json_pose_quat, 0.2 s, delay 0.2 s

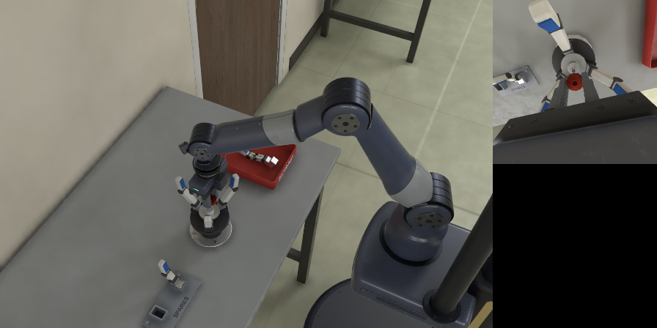R 563 176 156, 0 0 -100, -2 -100 0, 27. Camera 91 885 1315, 29 -57 -77, -89 -46 0
{"arm": {"position": [0.563, 0.176, 0.156], "rotation": [0.002, 1.000, -0.010, -0.002], "gripper": 0.027}}

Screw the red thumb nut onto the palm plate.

{"arm": {"position": [0.572, 0.176, 0.141], "rotation": [0.001, 1.000, 0.024, 0.000], "gripper": 0.001}}
